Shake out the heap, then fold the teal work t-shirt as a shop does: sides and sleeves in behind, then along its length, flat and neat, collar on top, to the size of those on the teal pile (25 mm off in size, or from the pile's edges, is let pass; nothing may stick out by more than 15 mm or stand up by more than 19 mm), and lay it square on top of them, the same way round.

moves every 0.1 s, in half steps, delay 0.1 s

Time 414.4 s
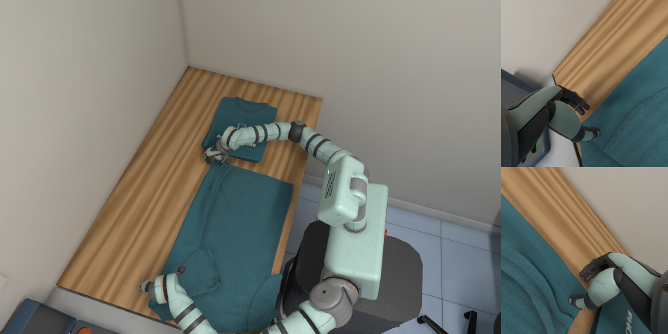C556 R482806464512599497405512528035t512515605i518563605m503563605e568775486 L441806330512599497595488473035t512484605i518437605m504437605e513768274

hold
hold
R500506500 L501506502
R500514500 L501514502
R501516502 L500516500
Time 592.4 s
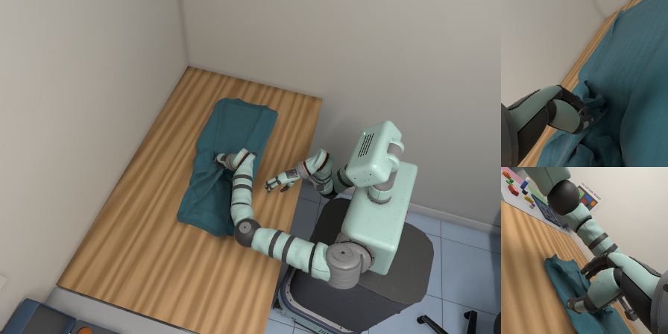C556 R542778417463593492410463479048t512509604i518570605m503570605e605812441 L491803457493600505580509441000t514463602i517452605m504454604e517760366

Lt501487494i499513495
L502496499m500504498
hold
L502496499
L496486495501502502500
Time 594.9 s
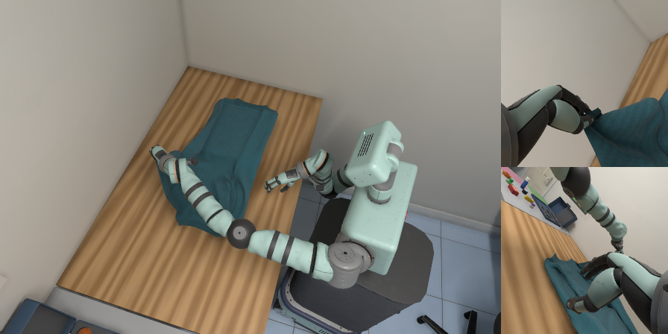C556 R542778417463593492410463479048t512509604i518570605m503570605e605812441 L430765440469589533562545435000t514463602i517452605m503455604e515742366

L499506503e526478554
L506500499
hold
hold
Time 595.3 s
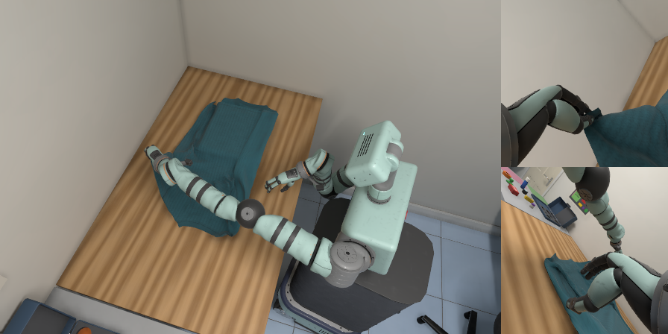C556 R542778417463593492410463479048t512509604i518570605m503570605e604813441 L428766441468588534561547436000t514463602i517452605m503455604e518739373

hold
hold
hold
hold
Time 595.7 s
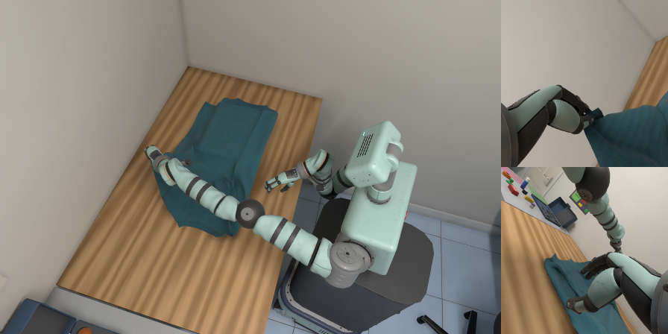C556 R542778417463593492410463479048t512509604i518570605m503570605e604813441 L428766441468588534561547436000t514463602i517452605m503455604e518739373

hold
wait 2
R486486511501496493500t500502500i500499500m500499500e469482510
R468474526500492487500t501506500i499496500m500498500e442464522
R461468530498490483500t500502500i500498500e434454534 L507498497
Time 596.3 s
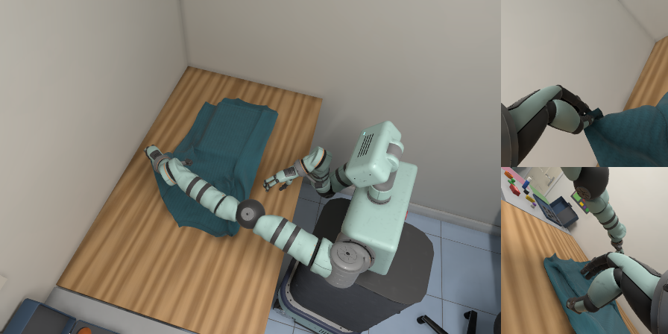C556 R539776420469595491408467476045t513511604i518569605m503569605e598809443 L428766441468588534561547436000t514463602i517452605m503455604e518739373

R467468527499490485500t500503500i500498500e440454547
R482478518t501511499i500493499m500495499e466470536
R498490505501500497500t500502500i500499500m500499500e491490513
R504494498500500500500t500508499i500494500m500496500
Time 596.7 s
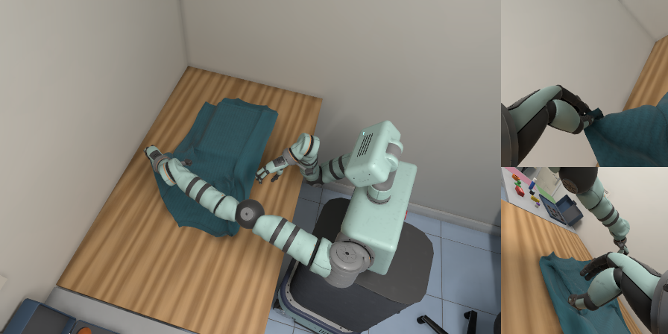C556 R534772424477597489407475473033t513518604i518563605m503565605e590802450 L428766441468588534561547436000t514463602i517452605m503455604e518739373

R504496498t499495500i500502500m501500500
hold
Ri500503500m500501500
Re499488554
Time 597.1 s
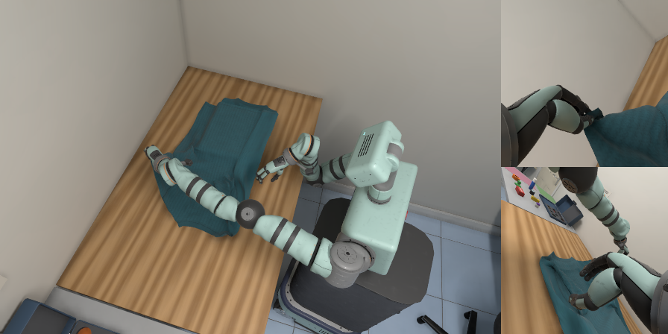C556 R534772424476597489407474472037t512515604i518565605m504565605e590802449 L428766441468588534561547436000t514463602i517452605m503455604e518739373

Re499468612
Re500450629
Re504436623
Re506424613
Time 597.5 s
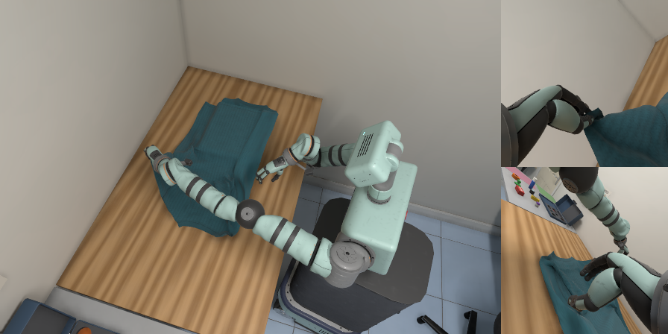C556 R534772424476597490407474473039t512514604i518565605m503565605e589796468 L428766441468588534561547436000t514463602i517452605m503455604e518739373

R504496498e509414600
Re510406589
Re511398577
Re512392565
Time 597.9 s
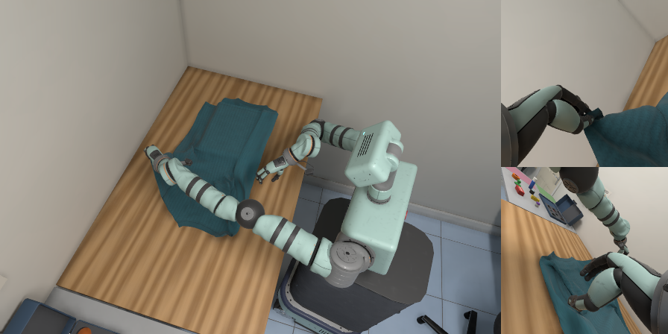C556 R534772424476597490407474473039t512514604i518565605m503565605e591771495 L428766441468588534561547436000t514463602i517452605m503455604e518739373

Re512390552
Re513404536
hold
hold
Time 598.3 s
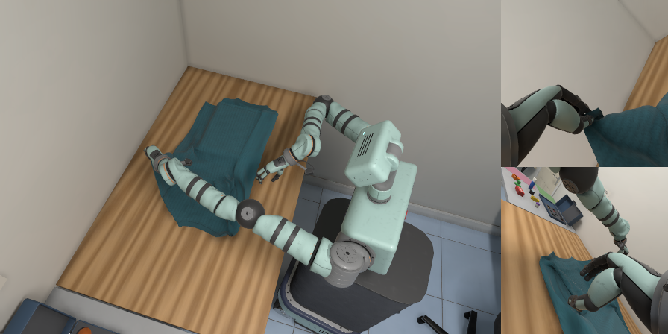C556 R534772424476596490408474473039t512514604i518565605m503565605e593754502 L428766441468588534561547436000t514463602i517452605m503455604e518739373

R502498499
hold
hold
hold
R498498501502500499500i500499500
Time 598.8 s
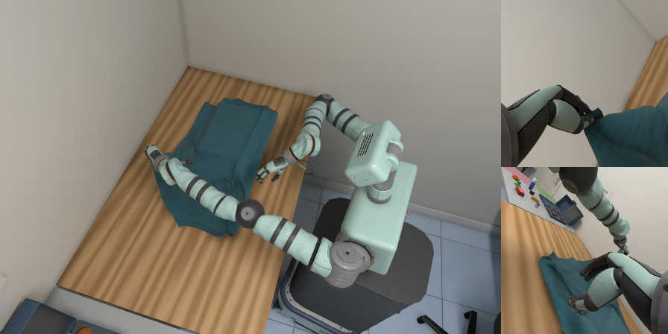C556 R534772424476596489407474472039t512514604i518565605m503565605e593753502 L428766441468588534561547436000t514463602i517452605m503455604e518739373

R469508510505500496500
R439520521510500493500i500500501
R425524525512500492500t501505500i500498500m500499500
R424524526514500491500t501501500i500499500m500498500
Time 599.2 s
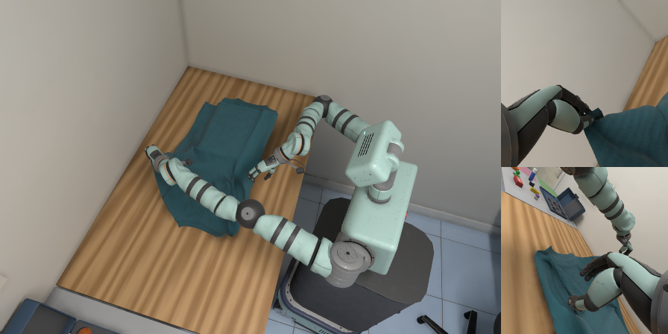C556 R523776428481598495406481471038t512514604i518565606m503565605e590753500 L428766441468588534561547436000t514463602i517452605m503455604e518739373

R424524526514500491500t501506500i500496499
R424524526512498492500t500499500i500499500m501500500
R425524525512498492500m500499500
R427526524513500494500t500498500
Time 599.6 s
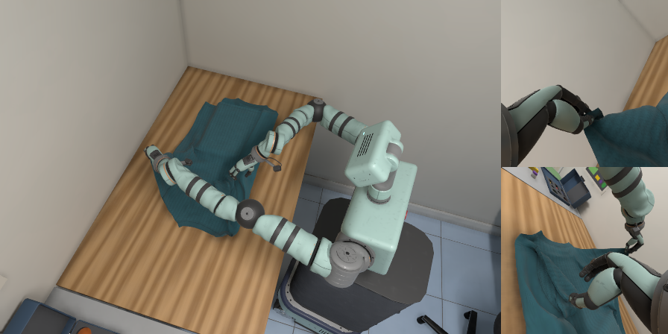C556 R508782434488599503406490469034t513517604i518562605m504564605e585753496 L428766441468588534561547436000t514463602i517452605m503455604e518739373

R439530521511500495500
R452536515507500497500
R459540511505500497500
R459542511505500497500
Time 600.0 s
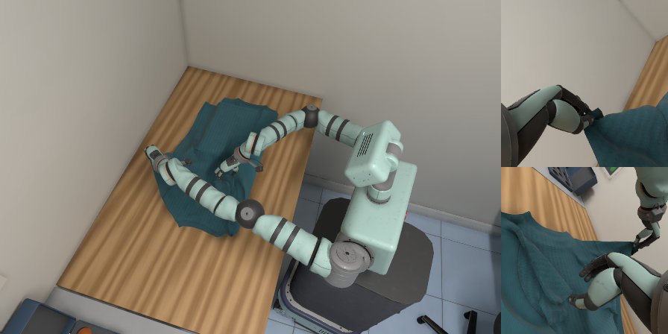C556 R494791438494599510405497468035t513516604i518563605m503563605e577756487 L428766441468588534561547436000t514463602i517452605m503455604e518739373

R459540511505502497500t500505500i500497500m500499500
R462538509505502497500t500500501i500499500m500501500
R478522506m500499500
R494504501t500499500i500501500
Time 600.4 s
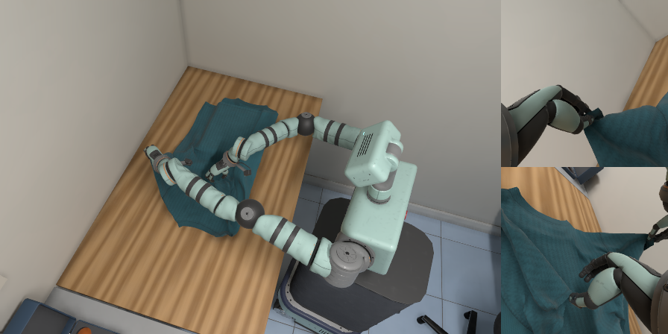C556 R486799441496599513405501469033t513516605i518561605m503563605e573758481 L427766441468588534561547436000t514463602i517452605m503455604e518739373

Rm500499500
hold
hold
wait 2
R500496500
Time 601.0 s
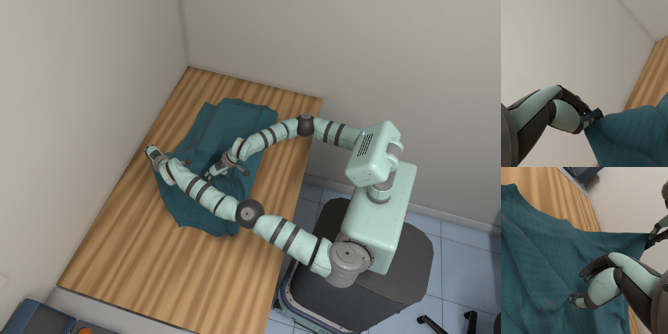C556 R486799441496599513405500469033t513517604i518562605m503562605e573759481 L428766441468588534561547436000t514463602i517452605m503455604e518739373

hold
hold
hold
R499510498501500488500i500499500
R496522497503502479500
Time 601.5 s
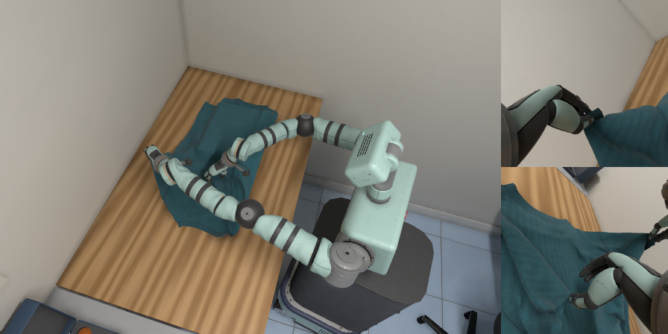C556 R485800441497599513405501469033t513517604i518562605m503562605e572758479 L428766441468588534561547436000t514463602i517452605m503455604e518739373

R495526494504502476500t500506499i500496499m500498499
R497526495505502478500t500501500i500499500m500499500
R501524497502502486500t500506499i500496499m500498500
R504520498t500498501i500501501m500500501
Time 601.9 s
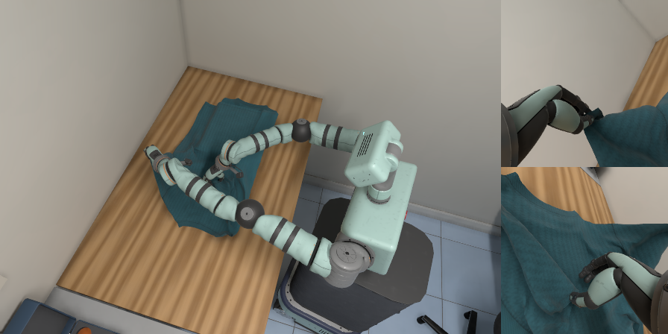C556 R484806440515598515406519470028t513519604i518560605m503561605e567758470 L427766441468588534561547436000t514463602i517452605m503455604e518739373

R504520500
R504518500
R504510498t500499500
hold
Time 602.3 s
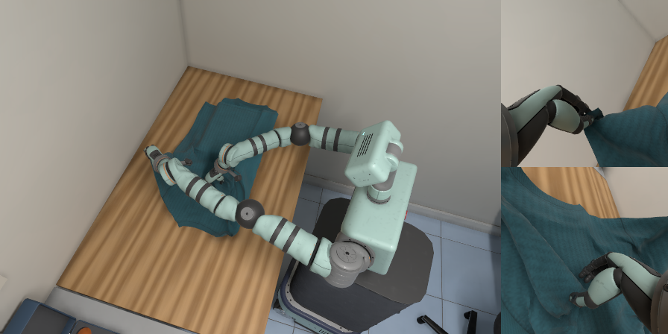C556 R485811440515598515406519470030t513518605i518561606m503561606e568760469 L428766441468588534561547436000t514463602i517452605m503455604e518739373

hold
R503496501
Rt500502500i500498500m500497500
Rt500507499i500494499m500497499
R504496500t501514497i500490498m500495499
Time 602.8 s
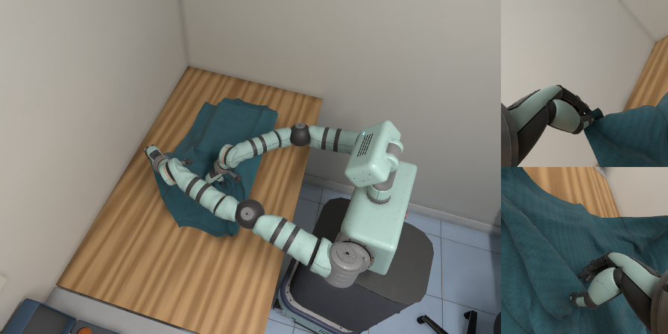C556 R485811440515598515406519470028t513519605i518559606m503560606e568760469 L428766441468588534561547436000t514463602i517452605m503455604e518739373

Rt501516496i500489497m500495498
Rt500508498i500494498m500497499
Ri500498500m500498500
R504496500t500498501i500501501
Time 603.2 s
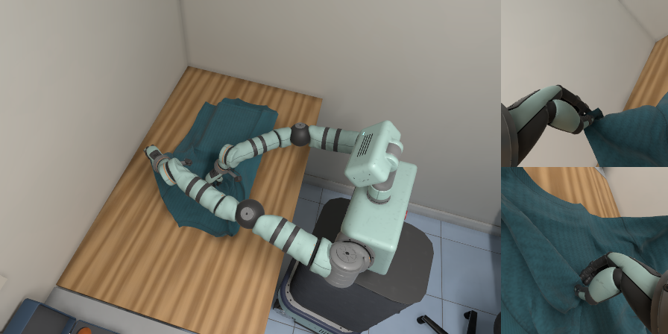C556 R485811440515598515406519470008t513532602i518550604m503554604e568760469 L428766441468588534561547436000t514463602i517452605m503455604e518739373

Rt500499500i500500501
R504496500t501506498i499495498m500496499
Rt501511496i499492497m500495498
R506496499t501511496i499492497m500495498
Rt501510497i500493498
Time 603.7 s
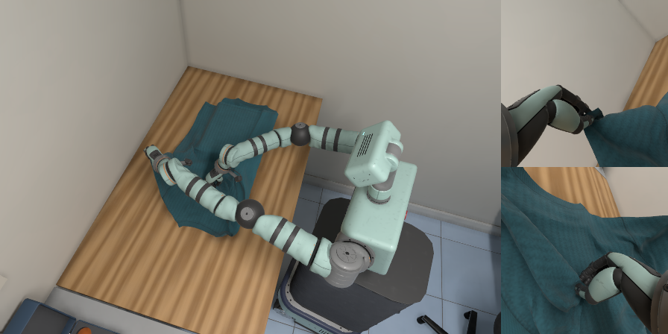C556 R485811440515598515406519470001t514535601i517548603m503550603e568760470 L428766441468588534561547436000t514463602i517452605m503455604e518739373

R504496500i500492498m500498500
R504494500t501510496i500491497m500497500
Rt501511496i500490497
R504494500t501512495i500490496m500496499
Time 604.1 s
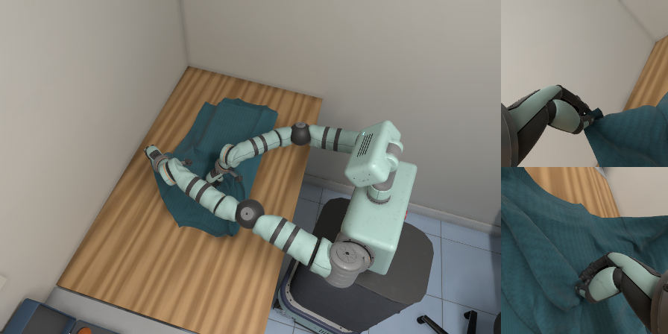C556 R485811440515598515406519470000t514535602i518547604m503548603e568760470 L428766441468588534561547436000t514463602i517452605m503455604e518739373

Ri499489496
Rt501513495
R504496500
R504494500i500489496
Ri500488495m500496499
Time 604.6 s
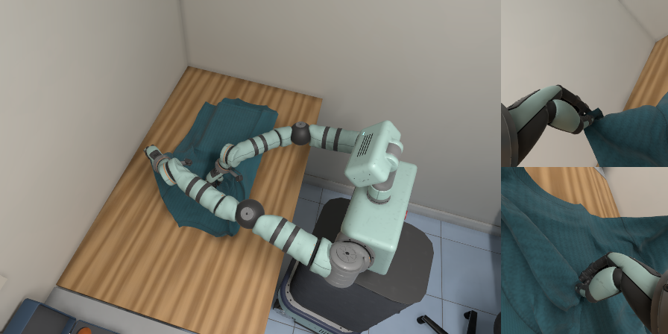C556 R486810440515598515406519470000t513535602i517548605m503547603e568760471 L428766441468588534561547436000t514463602i517452605m503455604e518739373

Rt502513494
Rt501514494
hold
Ri499487495
R502496499
R498488496500498504500
R493480495500496509500m501496499
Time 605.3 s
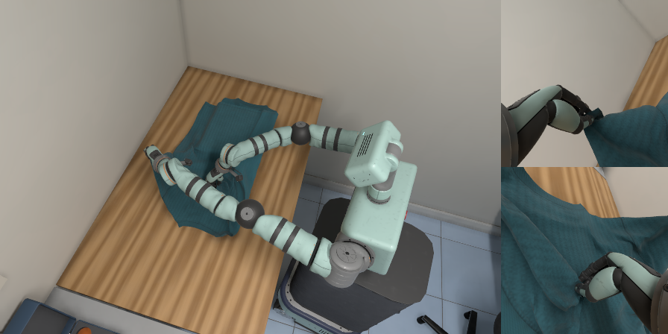C556 R485810440515598515406519470000t513535603i517547605m503547604e568760471 L428766441468588534561547436000t514463602i517452605m503455604e518739373

R490476494501496511500t502515494
R490476494499498512500
R490478494499498512500m500496498
R491480495501496511500i500486494
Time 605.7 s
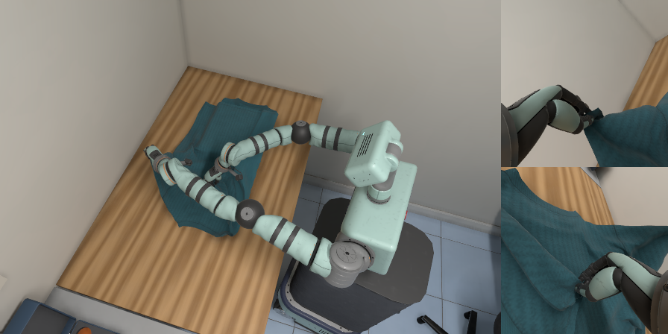C556 R482806439506599515406511468000t513535603i517547605m504546604e568759472 L428766441468588534561547436000t514463602i517452605m503455604e518739373

R495486498t502516493
R502492499499500503500
hold
hold
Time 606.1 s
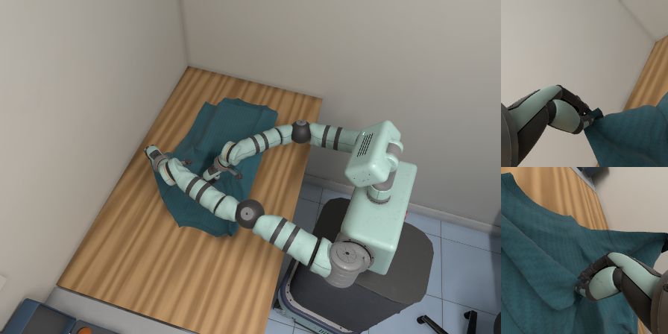C556 R481804438502599515406507467000t513535603i517547605m503546604e568758472 L428766441468588534561547436000t514463602i517452605m503455604e518739373

hold
hold
R501498497
R492498493501496506500
R482496486503492514500
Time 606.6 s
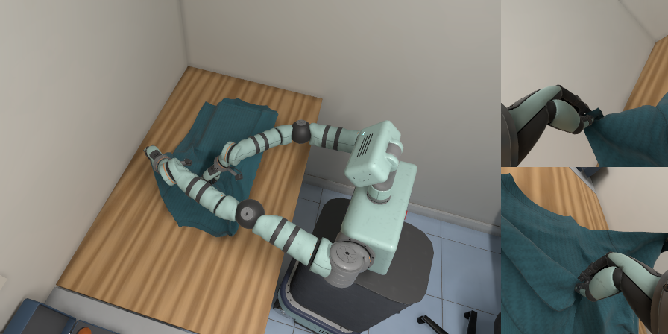C556 R480804438500599515406506466000t513535603i517547605m503546604e568759471 L428766441468588534561547436000t514463602i517452605m503455604e518739373

R476496483503490516500
R476496483501490515500
R478496482501492515500
R481498483501492515500
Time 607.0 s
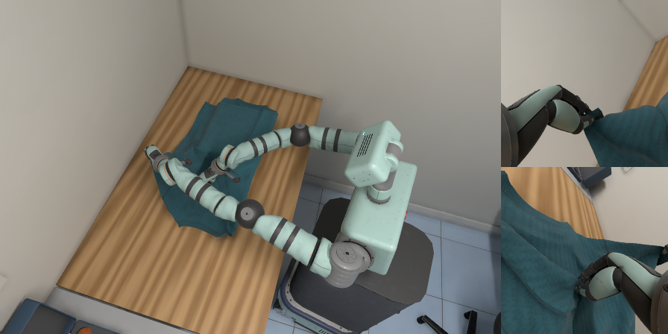C556 R473804434488598516409496459000t513535603i517547605m503546604e567760468 L428766441468588534561547436000t514463602i517452605m503455604e518739373

R488496490501496511500
hold
hold
hold
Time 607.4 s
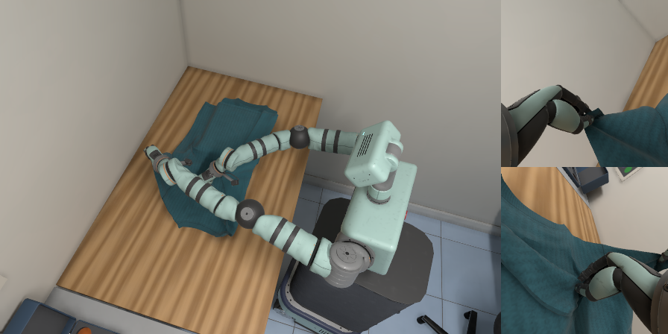C556 R471804433483597516410492457000t513535603i517547605m503546604e567760467 L428766441468588534561547436000t514463602i517452605m503455604e518739373

hold
hold
R504496500
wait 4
R503510501501494506500
R503522501499488512500
R502526499499486512500
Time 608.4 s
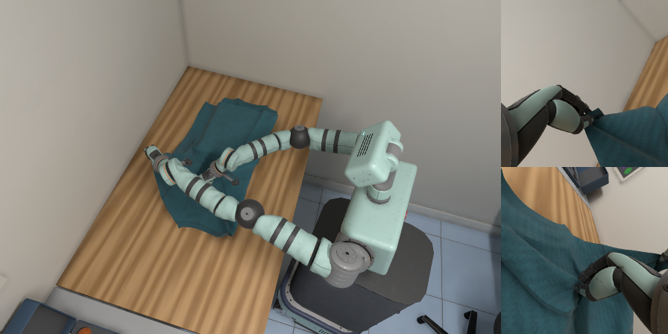C556 R471806433480597516412489455000t513535603i517547605m503546604e568763468 L428766441468588534561547436000t514463602i517452605m503455604e518739373

R500524500499488512500t502515493
R502512499499492507500t501511496i500490496m500497499
R502500499t500501500i500497499m500501500
Rt499494501i500502500m500504501
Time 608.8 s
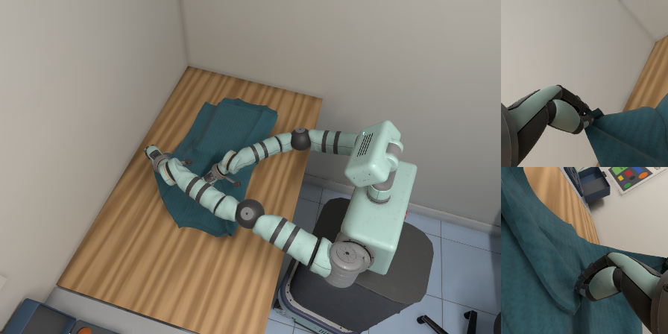C556 R471810433473595514416483449000t513535603i517547605m503546604e569766469 L428766441468588534561547436000t514463602i517452605m503455604e518739373

Rt499493501i500503500
Rt499493501i500504500m500503500
R504496498t500495501m500503500
Ri500503500m500503500
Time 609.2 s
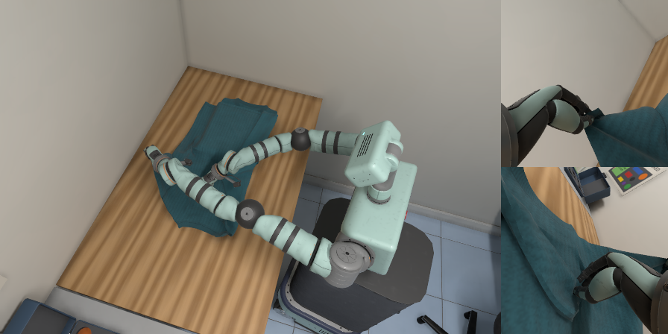C556 R470810433473595514416483448008t512529604i517550605m503550605e569766468 L428766441468588534561547436000t514463602i517452605m503455604e518739373

R502494499
hold
Rt500498500i500502500m500502500
Rt500497500i500503500m500502500
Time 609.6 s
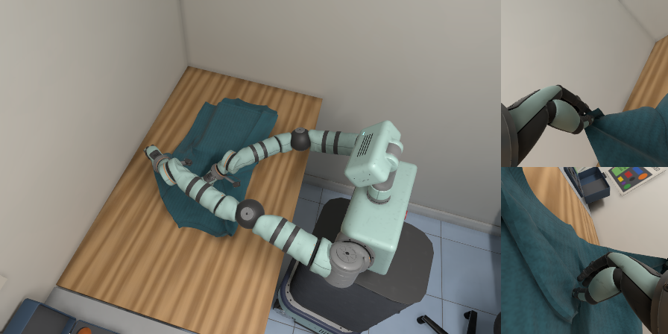C556 R470810433473595514416483448015t512526605i517553605m503554605e569766468 L428766441468588534561547436000t514463602i517452605m503455604e518739373

R504496498
hold
R504494498t500498500i500502500m500502500
R504488500t500497500i500502500m500503500
R505482502
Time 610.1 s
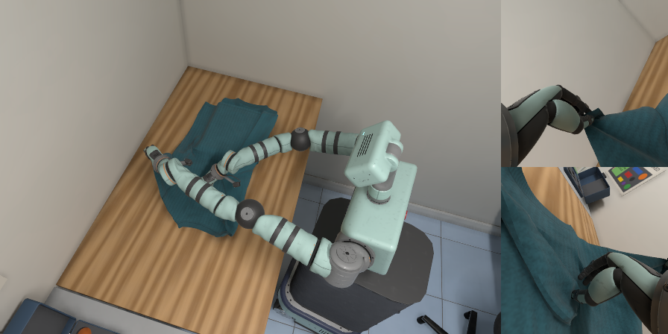C556 R470809433473595514416483448021t512523605i517557605m503556605e569765468 L428766441468588534561547436000t514463602i517452605m503455604e518739373

R505480502t500496500i500503500m500504500e497486504
R506478499t501498500i500502500m500502500
R506478499t501495500i500505500m500504500
R504480500
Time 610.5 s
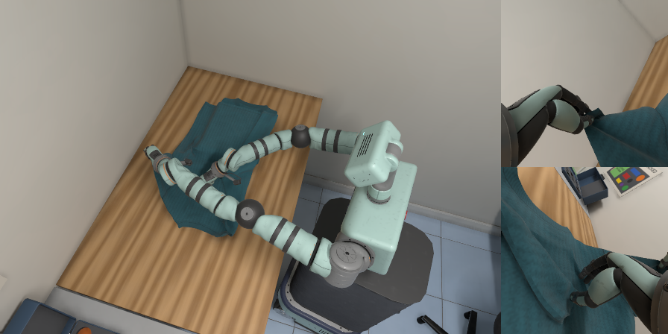C556 R471805433473595514416483448028t513519605i518560605m503560605e569763470 L428766441468588534561547436000t514463602i517452605m503455604e518739373

R504486500t500497500
hold
hold
hold
R505498491495496507500t500498500i500501500m500502500
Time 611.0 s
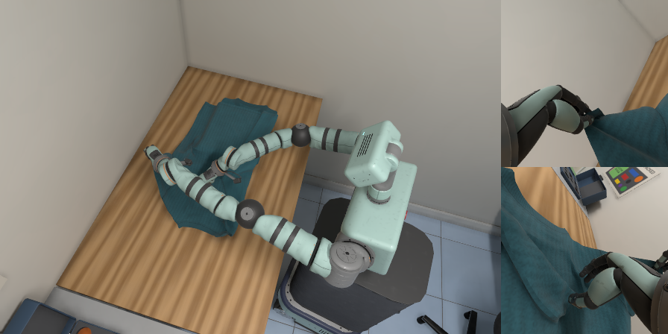C556 R471804433473595513416483448033t513516605i518563605m503562605e569762470 L428766441468588534561547436000t514463602i517452605m503455604e518739373

R505500482491492513500i500502500
R504500480490492516500t500497500i500503500m500503500
R505502482491492513500i500502500
R504508489494494510500
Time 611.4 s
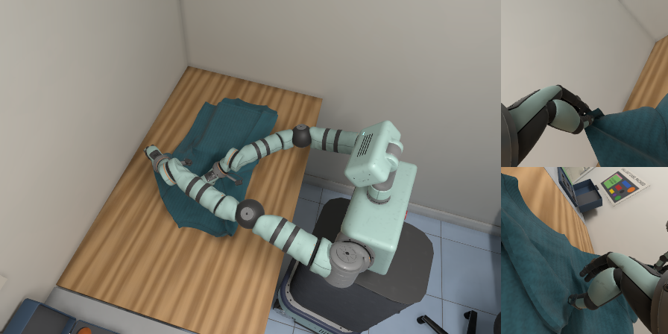C556 R470804430465593507420474446037t513515605i518564605m503564605e570766472 L428766441468588534561547436000t514463602i517452605m503455604e518739373

R505516496
R504518498
R504518498
R504510500
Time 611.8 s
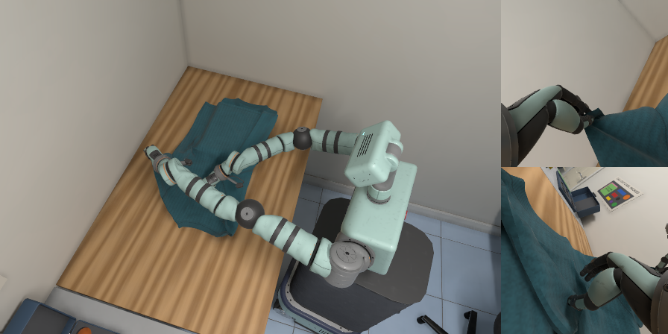C556 R470808429461592503423469445039t513513605i518565605m503565605e572769471 L428766441468588534561547436000t514463602i517452605m503455604e518739373

hold
hold
hold
R497498495
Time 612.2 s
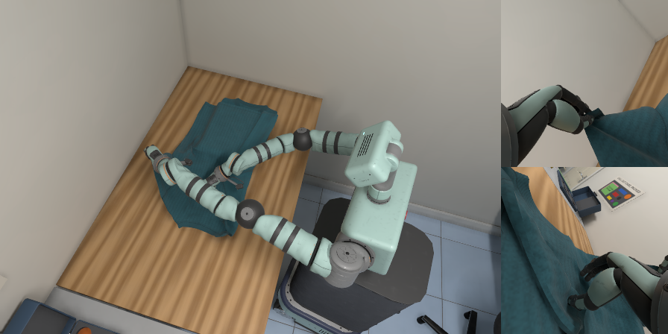C556 R471809429461592504423469445039t513514605i518565605m503565605e572770471 L428766441468588534561547436000t514463602i517452605m503455604e518739373

R493498490
R492498488
R491498486
R492498488t500500499
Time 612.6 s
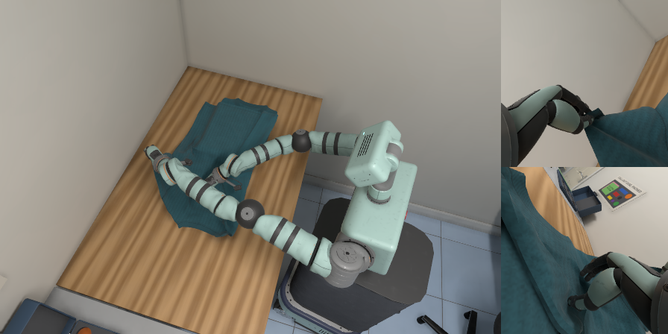C556 R468810427461592504423469445040t512513605i518565605m503565605e570769468 L428766441468588534561547436000t514463602i517452605m503455604e518739373

R492498488
R491498486
R490498489t501501500
R492498488t502501500
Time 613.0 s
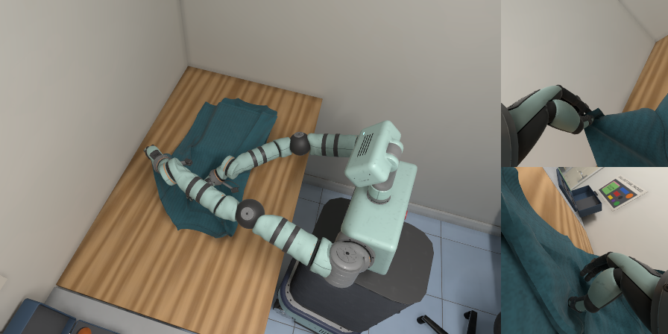C556 R465810424461592504423469445040t512512604i518565605m503565605e568768463 L428766441468588534561547436000t514463602i517452605m503455604e518739373

R493498490
R497498493t502501501
hold
Rt502502501
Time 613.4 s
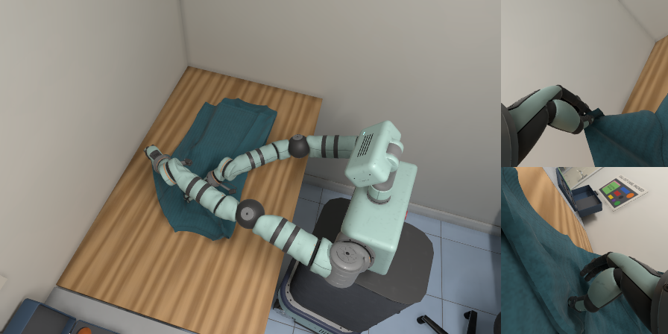C556 R464810423461592504423469445040t512512604i518565605m503565605e567767460 L428766441468588534561547436000t514463602i517452605m503455604e518739373

hold
R505498497500500500500
hold
hold
R504498500t502501500
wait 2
R506498499
R512498503
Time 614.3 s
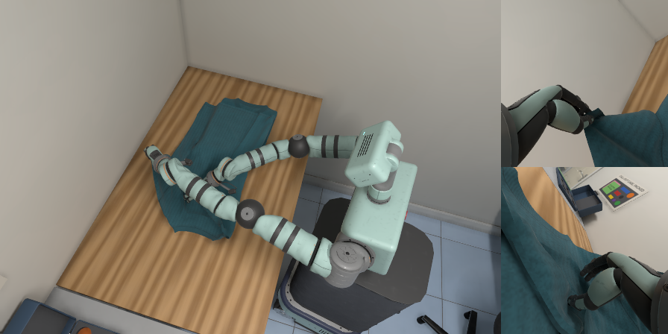C556 R464810423461592504423469445039t513514605i518565605m503565605e567767460 L428766441468588534561547436000t514463602i517452605m503455604e518739373

R521498506
R521498507
R521498507
R522498509t501498499
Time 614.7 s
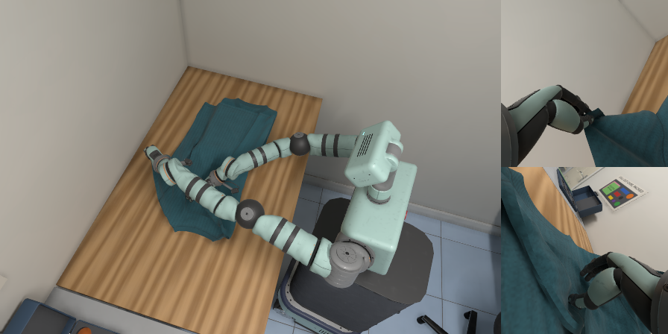C556 R467810424461592504423469445037t513516605i518565605m503565605e569769465 L428766441468588534561547436000t514463602i517452605m503455604e518739373

R521496507t501497499
R521496507t501496500
R521496507t500498500
R513486505t500504500i500497500m500498500
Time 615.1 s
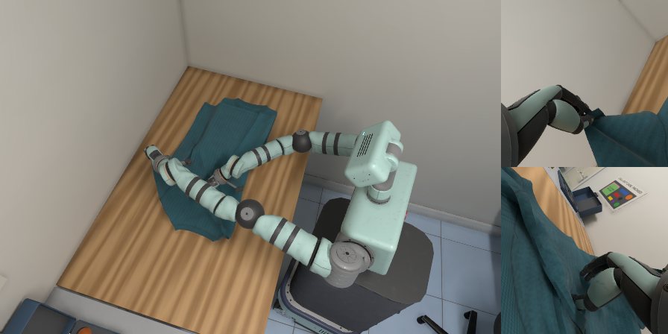C556 R471810426461592504423469445038t514515604i518565605m503565605e572770470 L428766441468588534561547436000t514463602i517452605m503455604e518739373

R507478501t499501501i500498500
R504474500t499503500i500498500
R503472501501502497500t500508499i500494499m500496499
R499474507504506489500t500501500i500499500m500499500
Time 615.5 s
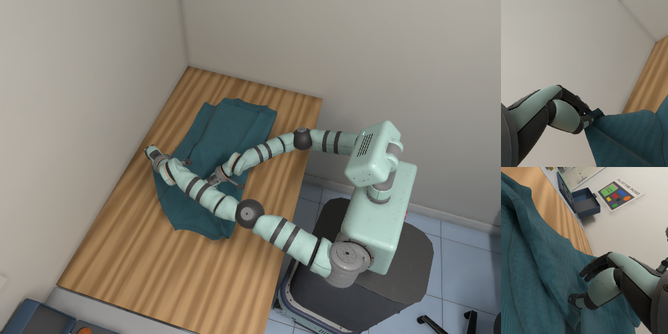C556 R471805427462592504422470445031t513519604i518562605m503563605e571768472 L428766441468588534561547436000t514463602i517452605m503455604e518739373

R497478517508510480500t500506500i500496500m500497500
R497478521510514475500t499498501i500500501
R495478522510516475500t500502500i500498500m500499500
R495478522510514475500t501509498i500493499m500496499
